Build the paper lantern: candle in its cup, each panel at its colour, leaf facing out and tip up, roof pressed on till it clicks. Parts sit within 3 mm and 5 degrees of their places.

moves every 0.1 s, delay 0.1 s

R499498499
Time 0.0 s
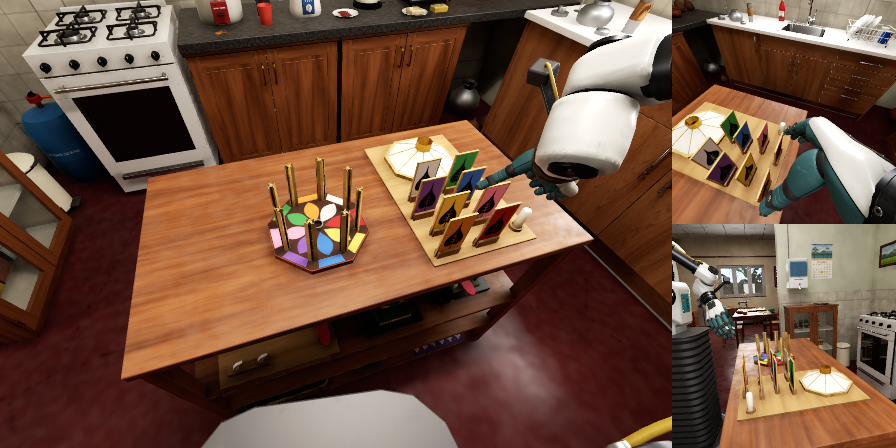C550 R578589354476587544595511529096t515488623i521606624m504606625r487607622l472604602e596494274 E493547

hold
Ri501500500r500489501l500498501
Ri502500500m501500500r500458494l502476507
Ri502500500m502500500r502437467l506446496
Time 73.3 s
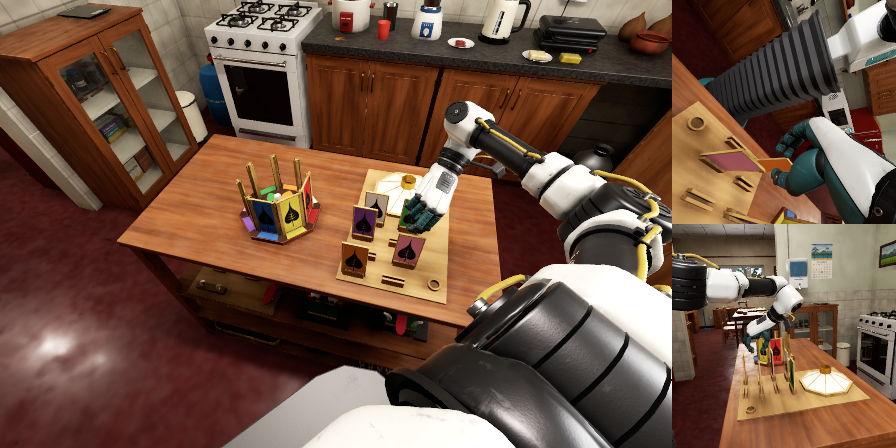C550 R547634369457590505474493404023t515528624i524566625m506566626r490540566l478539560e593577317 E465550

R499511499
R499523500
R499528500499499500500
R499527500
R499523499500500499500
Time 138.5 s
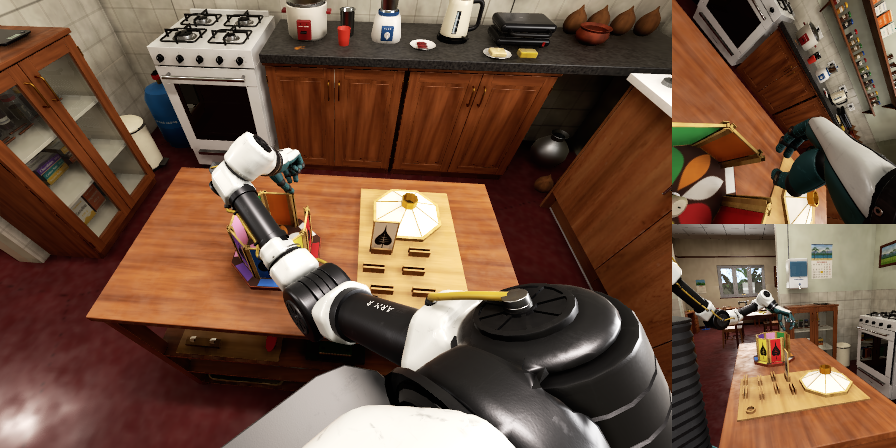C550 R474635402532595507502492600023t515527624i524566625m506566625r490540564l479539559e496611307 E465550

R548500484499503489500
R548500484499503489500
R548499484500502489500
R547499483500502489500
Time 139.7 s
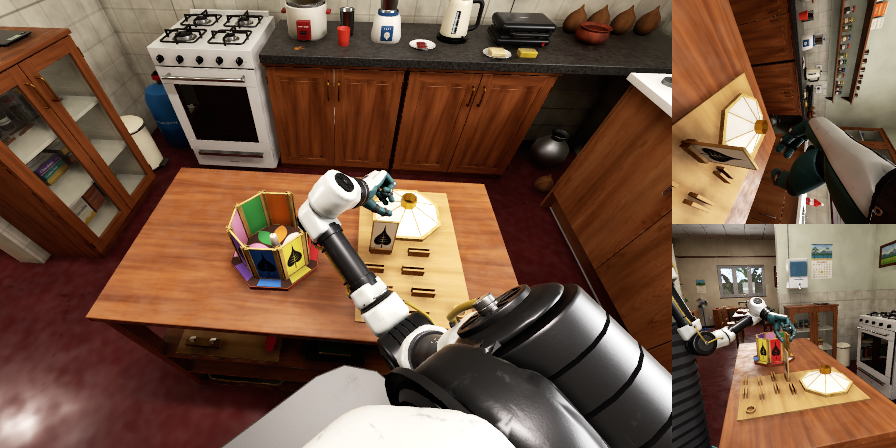C550 R534634381570571499509493599023t515527624i524566625m506566625r490540566l479539559e534629293 E465550

hold
R498498500500500499500
hold
R499499499
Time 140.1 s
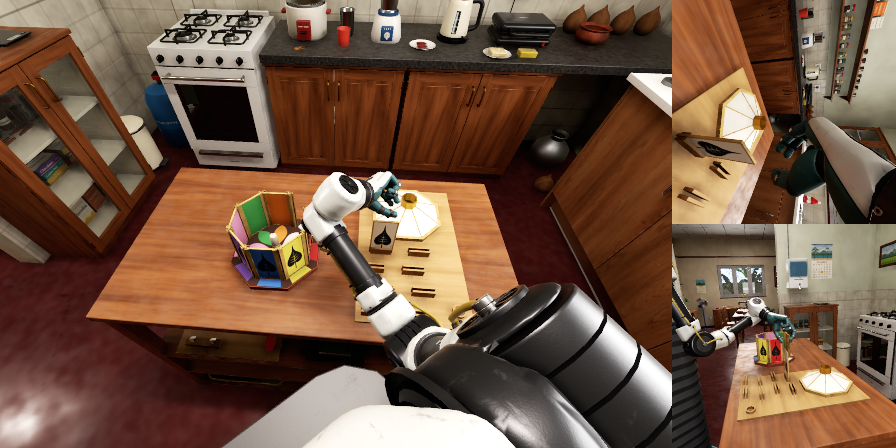C550 R536634381571570499509493599023t515527624i524566625m506566625r490540566l479539559e535629293 E465550

hold
hold
R500511499
R500524499
R500529498499500501500
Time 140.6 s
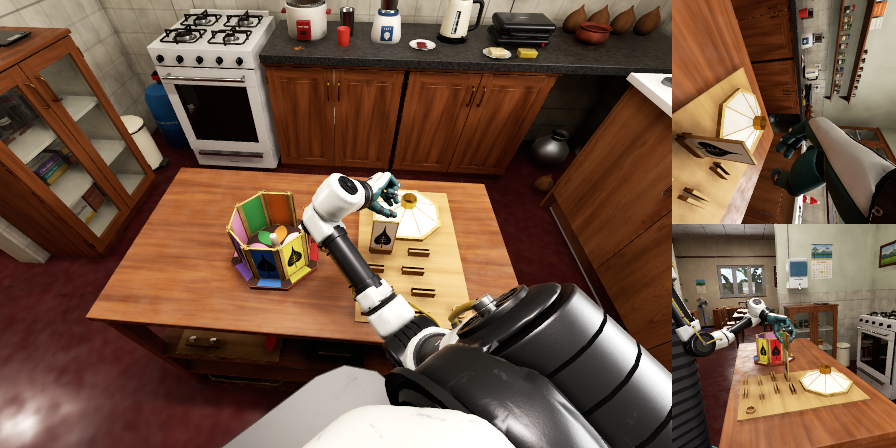C550 R536636381571570499509493599023t515527624i524566625m506566625r490540566l479539559e535629292 E465550

R500527498
R500523499
R500517499
R499509499
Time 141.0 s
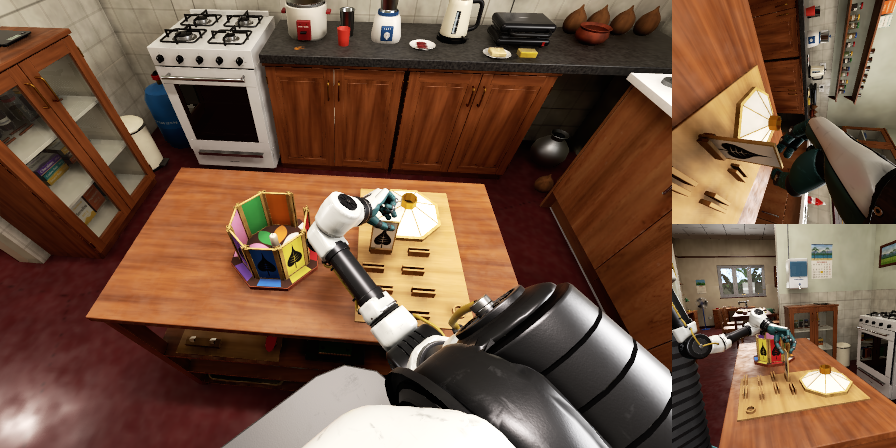C550 R536648381571571498509494599023t515527624i524566625m506566625r490540566l479539559e536630289 E465550

hold
hold
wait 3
R499498500
hold
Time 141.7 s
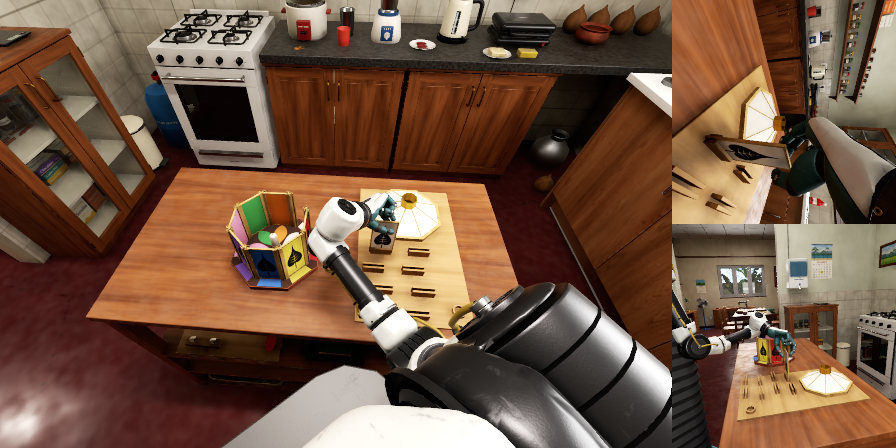C550 R536651381570571498509494599023t515527624i524566625m506566625r490540566l479539559e536631288 E465550

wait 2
Rt500504500i500495500m500495500
hold
Rt500504500i500495500m500495500
Rt500504500i500495500m500495500
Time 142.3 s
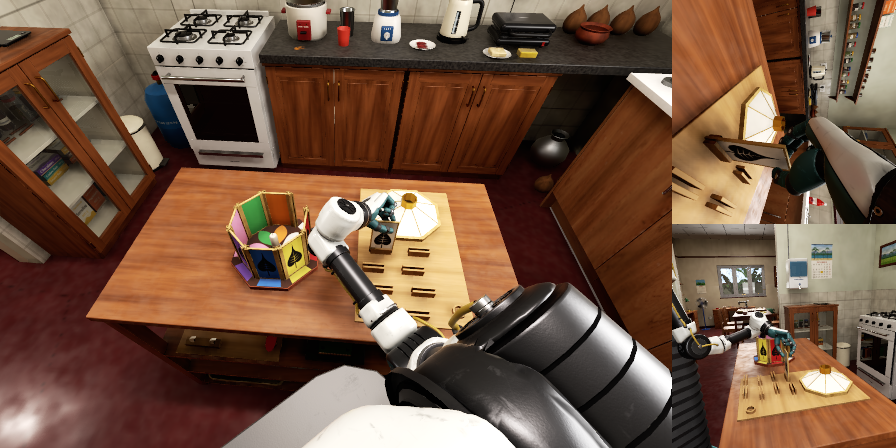C550 R536651381570571498509494599017t515530624i524562625m506562626r490540566l479539559e536630289 E465550

Ri500495500m500495500
Rt500504500i500495500m500495500
Rt500504500i500494500m500494500
Rt500504500i500494500m500495500
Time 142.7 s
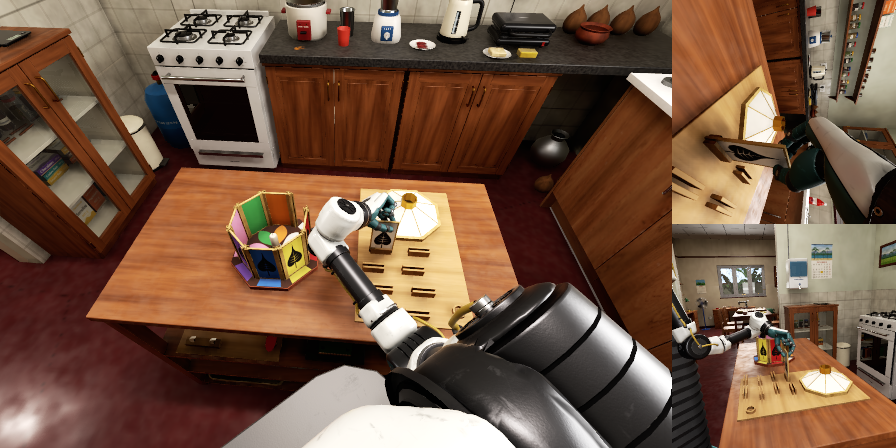C550 R536651381570571498509494599008t515534624i524557626m506556626r490540566l479539559e536630289 E465550

Rt500504500m500496499
Rt501504499i499498499
Rt501511496i498496498m500496497r500501498l500501498
Rt502517493i498494496m499493495r500500497l501500497
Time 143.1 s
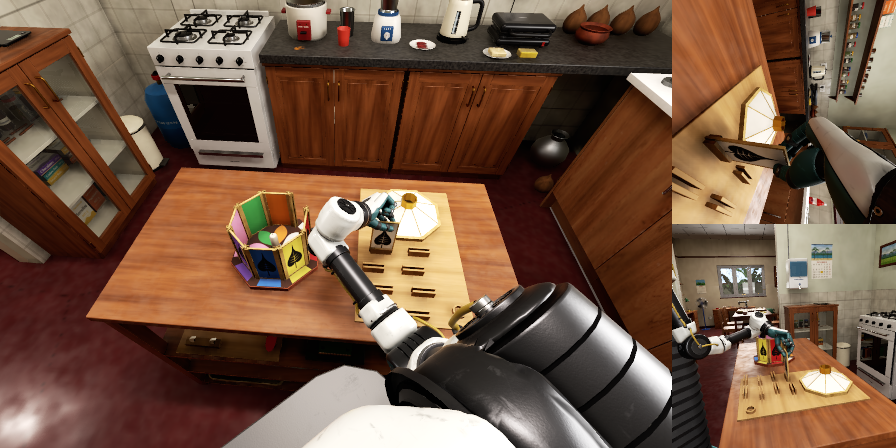C550 R536651381570571498509494599002t515536625i524552626m506553626r490540566l479539559e536630289 E465550

R500492499i498493497l501500497
R500481499t502516494i498492497m499491496r500500497l501501497
R499468500r500500497l501500498
R499456500i498491497l500500498
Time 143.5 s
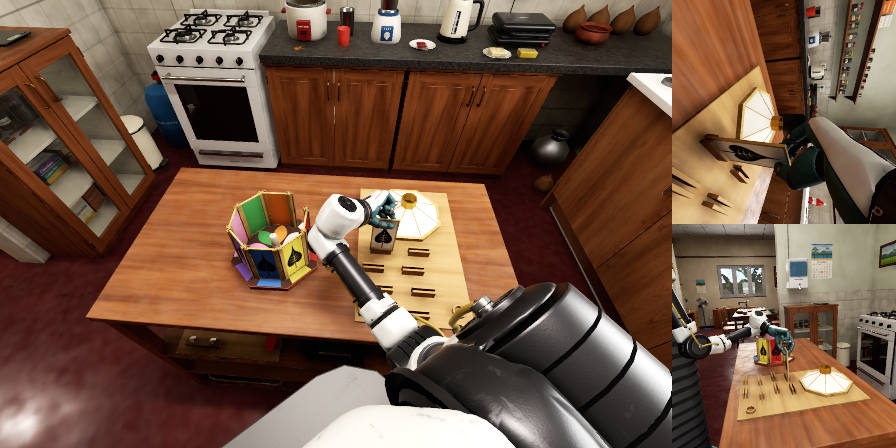C550 R536648381570571498509494599000t515538624i524553625m506553625r490540562l479539556e536630289 E465550

R499448499r500500497l500500498
R500445499
R499445500500499500500
R497450500500497500500r500501498l500501498
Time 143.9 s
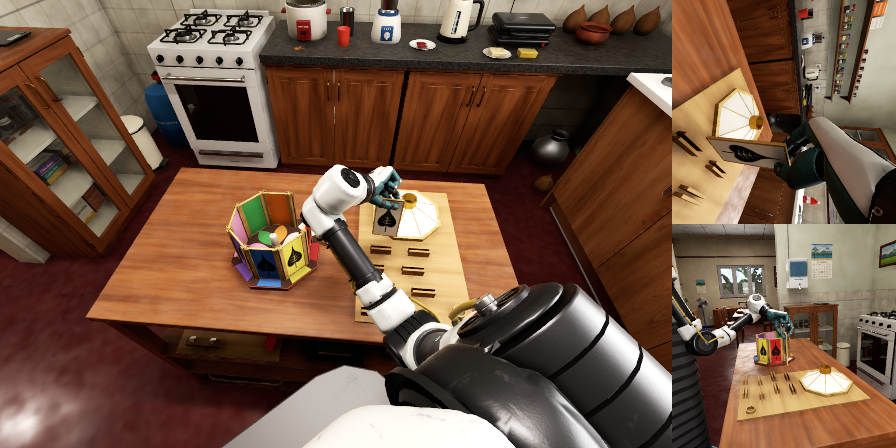C550 R536628381570571498509494599000t515538624i524552626m506552625r490540559l479540553e535628296 E465550

R494461501499494500500
R490474504499490500500
R487485506499485500500r499501499l500501499
R485493507499482500500
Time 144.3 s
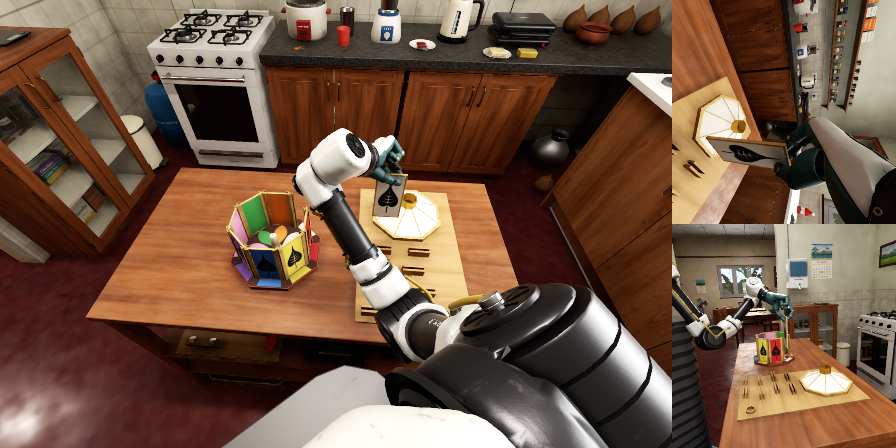C550 R534611382570571504499495600000t515538624i524552626m506552625r490541557l479541551e532624303 E465550

R484497507498481501500
R483498507498481501500t501516494r500502499
R482497507499481501500
R482498506499481501500
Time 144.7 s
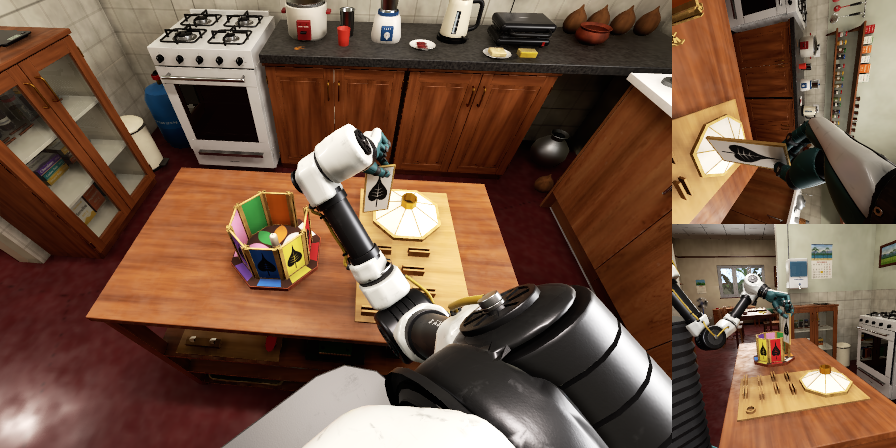C550 R527609387566572521472497596000t515538624i524552626m506552625r490542556l478541551e532625303 E465550

R482498506499481501500
R481498506499481500500
R481498506499481500500
R481498506499481501500
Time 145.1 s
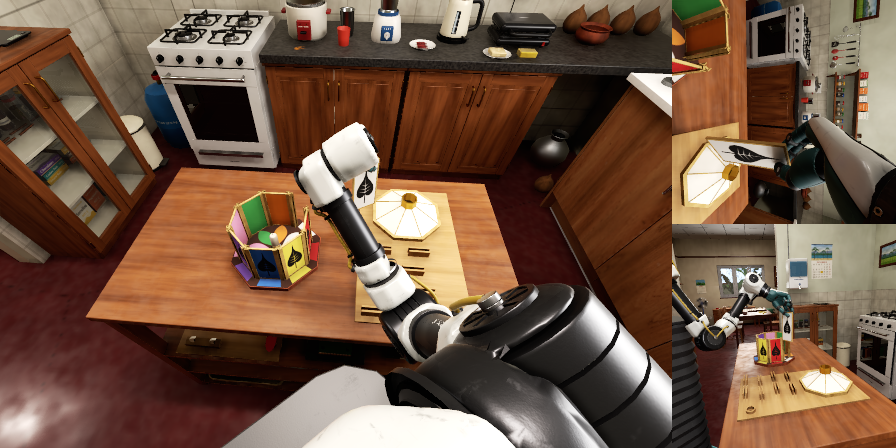C550 R519609391557573537446499584000t515538624i524552626m506552625r490543556l478541551e534625303 E465550

R480498505499481501500
R480498505499481500500
R480498505500481500500
R480498504500481500500
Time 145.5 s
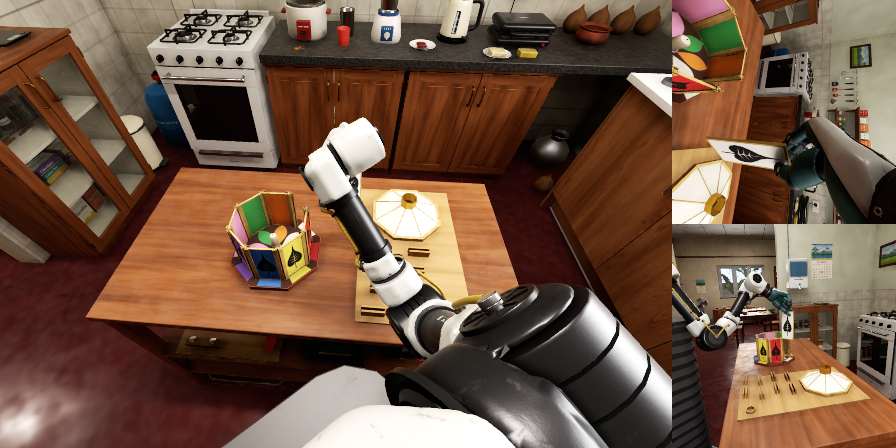C550 R510609394544574550425500566000t515538624i524552626m506552625r490543556l478541551e537624305 E465550

R480498504499480500500
R480498504499480501500
R481499504500481501500
R481499504500481500500
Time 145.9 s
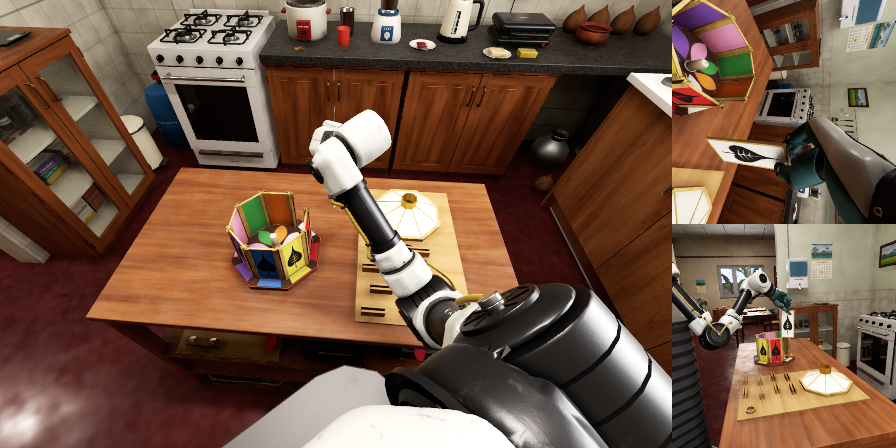C550 R501609397528575560409501542000t515538624i524552626m506552625r490543556l478541551e542621309 E465550

R481498503500481501500
R481498503500481501500
R482499502499481501500
R483499502500481501500
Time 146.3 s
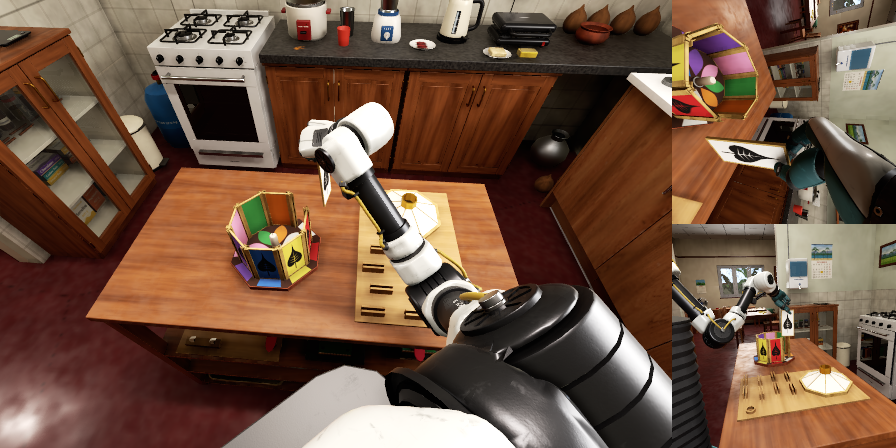C550 R492609399510575566401500515000t515538624i524552626m506552625r490543556l478541551e546618313 E465550

R484498502500481501500
R485498501500480502500
R485499501500480502500
R486499500500481502500
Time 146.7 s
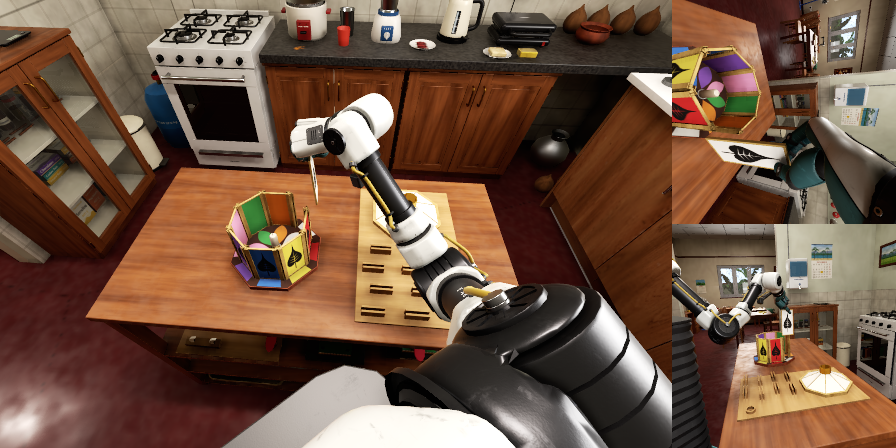C550 R485609400490575565401499486000t515538624i524552626m506552625r490543556l478541551e549613318 E465550

R487499499500481503500
R488499499501481503500
R489500499501481503500
R491500498501482503500
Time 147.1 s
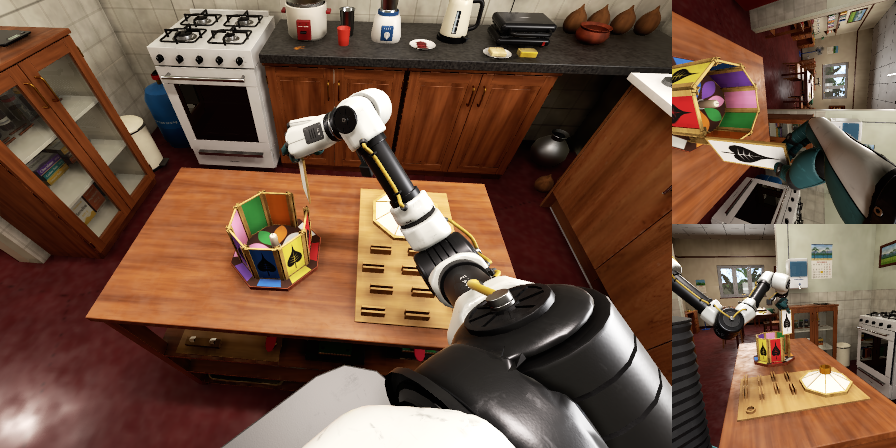C550 R478610401469574560409496458000t515538624i524552626m506552625r490543556l478541551e549609323 E465550

R492499497501483503500
R493499497501485503500
R495499497500489503500
hold
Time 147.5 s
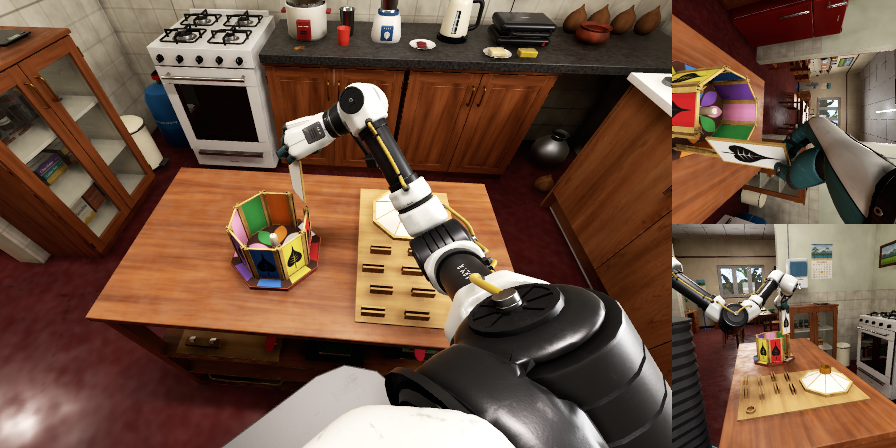C550 R474610400452571551423493437000t515538624i524552626m506552625r490543556l478541551e547605327 E465550

hold
hold
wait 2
R500499498
hold
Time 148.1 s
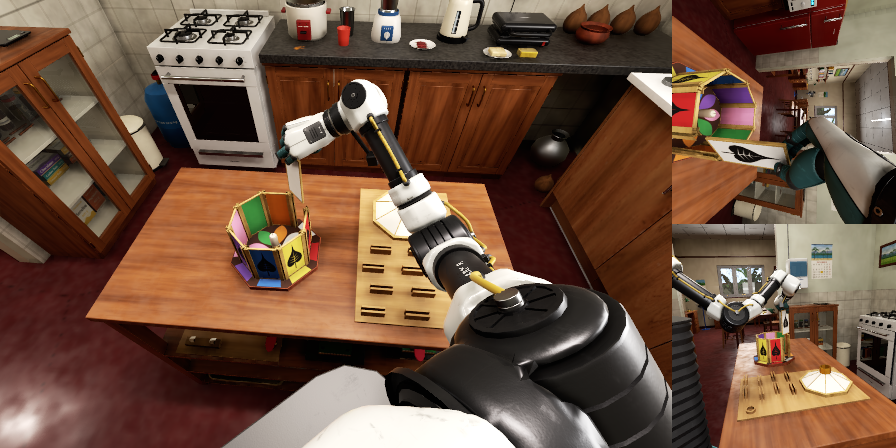C550 R474610400448570549426491434000t515538624i524552626m506552625r490543556l478541551e546604327 E465550

hold
hold
R499501498500497498500
R499504498499494498500
R499503498499495499500
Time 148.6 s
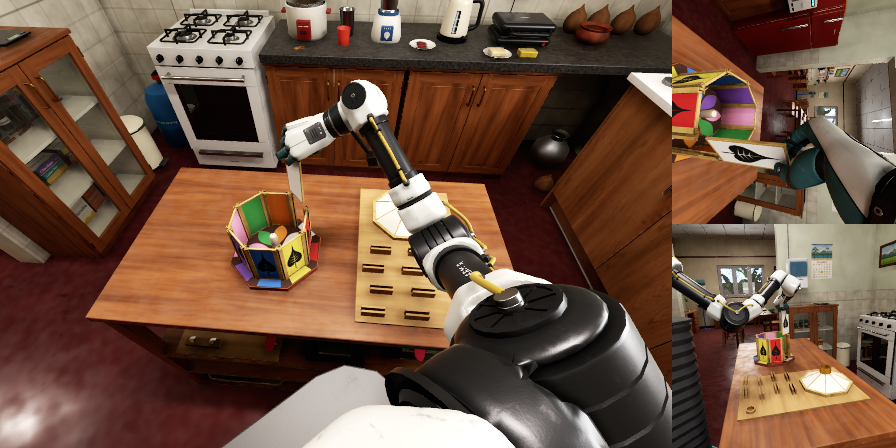C550 R474611399448571548427492433000t515538624i524552626m506552625r490543556l478541551e545604328 E465550

hold
R500498498500499499500
R500498498
Rt500515494m500492496
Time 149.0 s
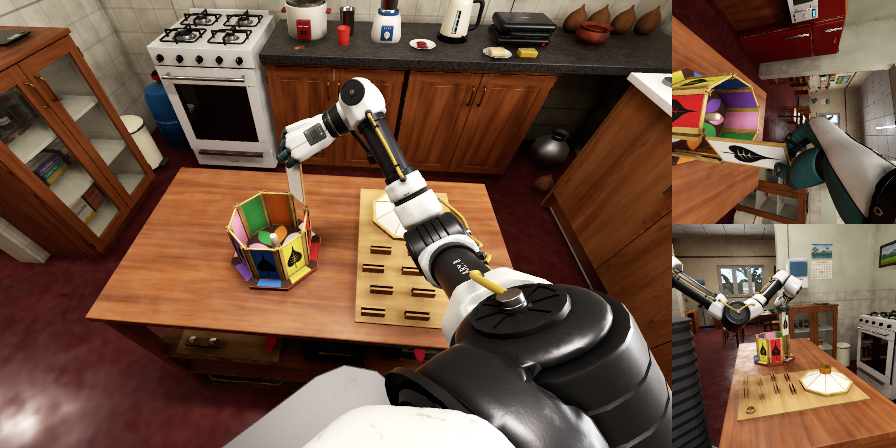C550 R474612399447572544430492429000t515538624i524552626m506552625r490543556l478541551e544603328 E465550

hold
hold
R499500498
R499502498
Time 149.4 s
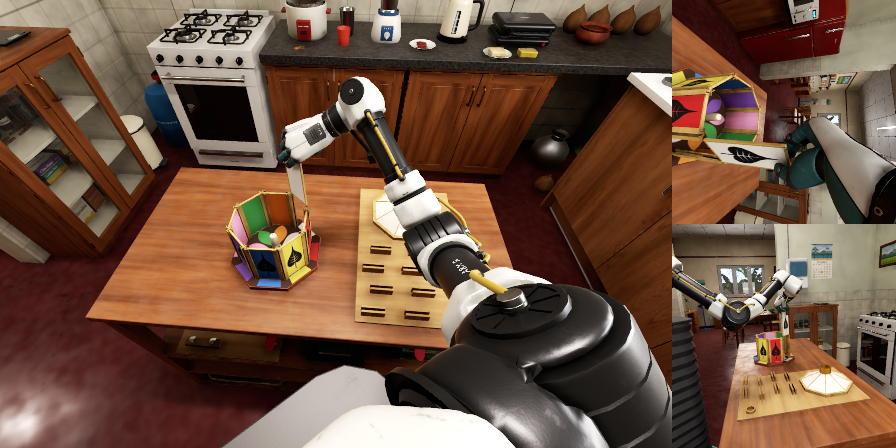C550 R474612399447572544430492429000t514537624i523552625m506552625r490543556l478541551e544603329 E465550

R500503498500500501500
R500503498
R500503499
R500504499
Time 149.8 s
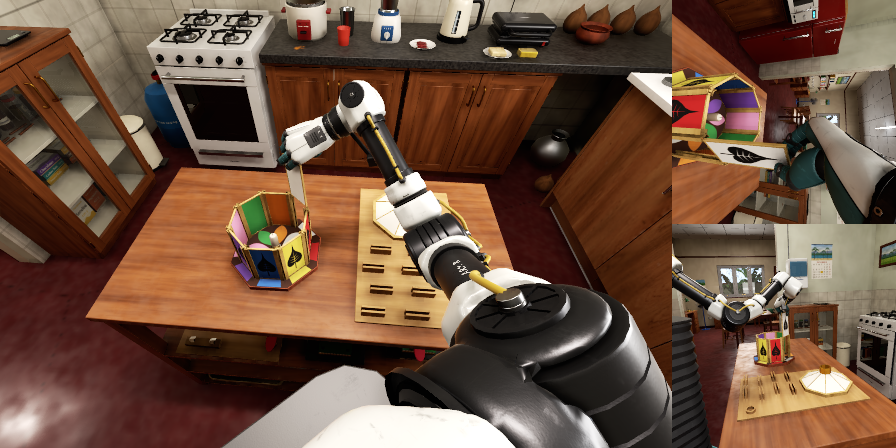C550 R473614399446572544430492429000t514537624i523552625m506552625r490543556l478541551e544604328 E465550

R500498498
Rt503516495i498493497
hold
R500498499
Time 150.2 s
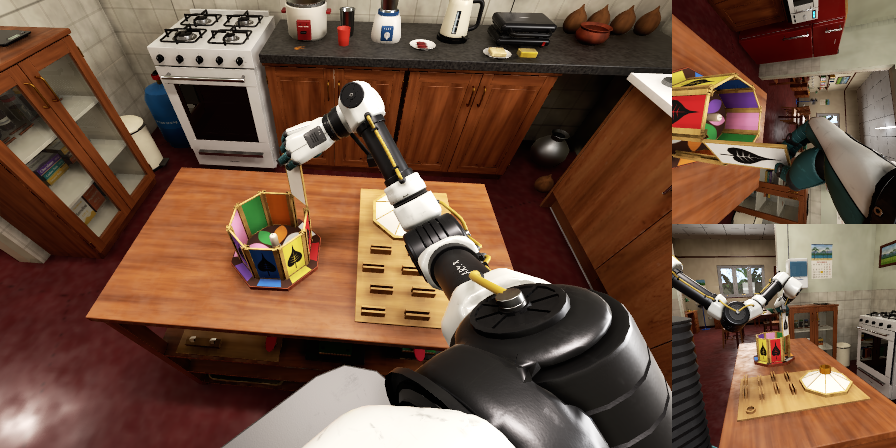C550 R473614399446572544430492429000t513537624i523552625m506553625r490543556l478541551e544604328 E465550

hold
hold
R500495498
R500492498
hold
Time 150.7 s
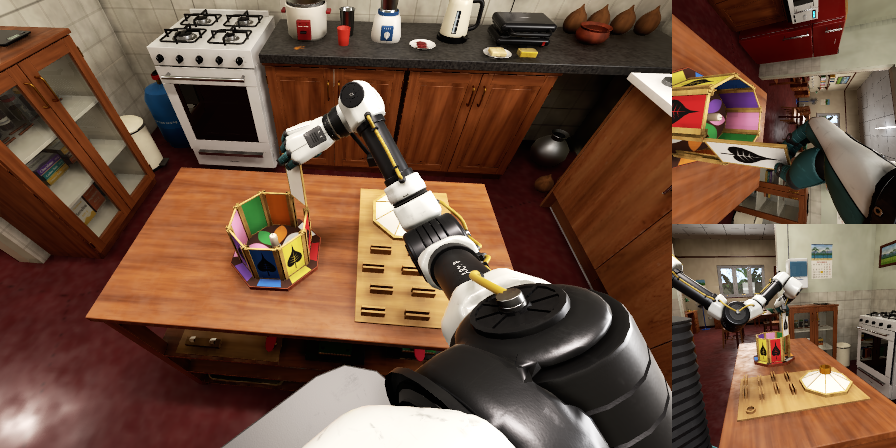C550 R474614399447572544430492429000t514537624i523552625m506553625r490543556l478541551e544604328 E465550

R499496499
hold
hold
R500498498
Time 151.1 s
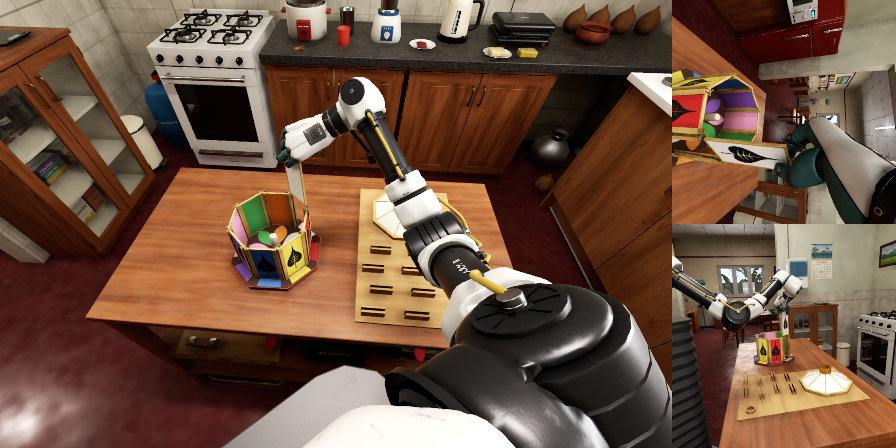C550 R473612399447572544430492429000t514537624i523552625m506553625r490543556l478541551e544603329 E465550

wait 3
R500499498501501500500
R500501498501502501500
R499503498501502502500
R500503498500501501500
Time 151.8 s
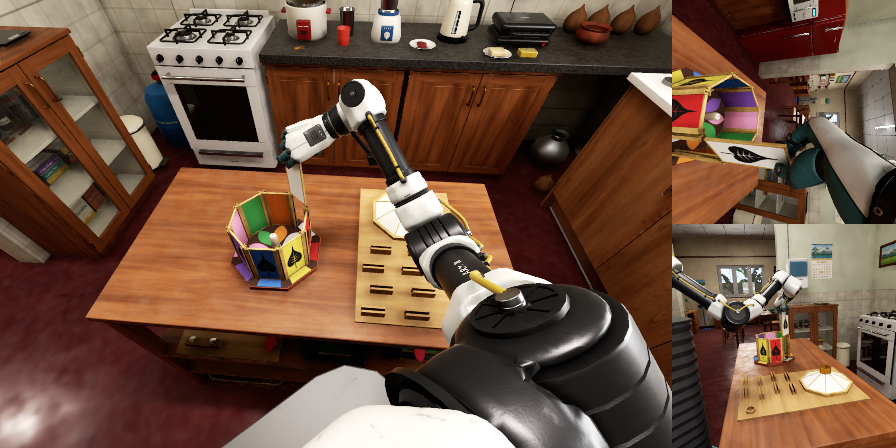C550 R474613399447571546429492430000t514537624i523552625m506553625r490543556l478541551e545604328 E465550

R500503499
R500503499
R499503498
R499503498
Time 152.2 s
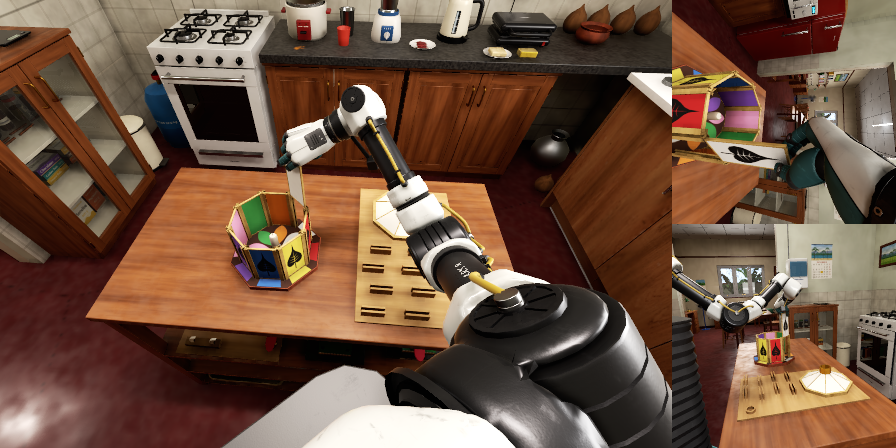C550 R474615399447571546428491431000t514537624i523552625m506553625r490543556l478541551e545605327 E465550

hold
R500500498
hold
hold
